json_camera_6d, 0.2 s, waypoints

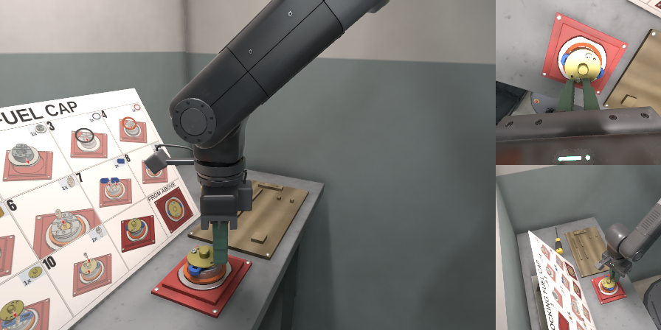R -41 132 479, -2 93 36, -5 -36 93, 13. Base. Camera 344, 2 -93 -35
{"arm": {"position": [-0.041, 0.132, 0.479], "rotation": [-0.998, -0.004, -0.057, -0.052, -0.358, 0.932], "gripper": 0.013}, "base": [0.000, 0.000, 0.000]}

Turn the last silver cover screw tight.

{"arm": {"position": [-0.043, 0.131, 0.482], "rotation": [-0.923, 0.116, -0.367, -0.384, -0.338, 0.859], "gripper": 0.007}, "base": [0.000, 0.000, 0.000]}
